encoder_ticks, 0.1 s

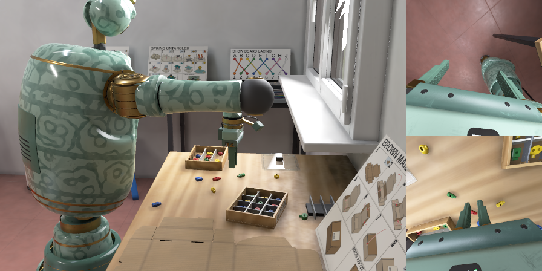R joints 107 53 -107 121 -122 92 91, 437 -223 75, 0 0 -100, -77 -64 -1, 16. L joints 107 94 -94 132 126 -110 73, 347 402 132, 0 0 -100, 0 -100 0, 110. Torso joints 241. Base. Camera -402 -1282 574, 54 79 -29, 82 -57 -1
3268,2650,828,3429,663,3092,3085,16,3264,3122,975,3549,3478,795,2880,110,241,0,0,2048

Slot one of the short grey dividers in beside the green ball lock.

3265,2756,826,3398,660,3103,3105,16,3263,3122,975,3549,3477,794,2881,110,241,0,0,2048
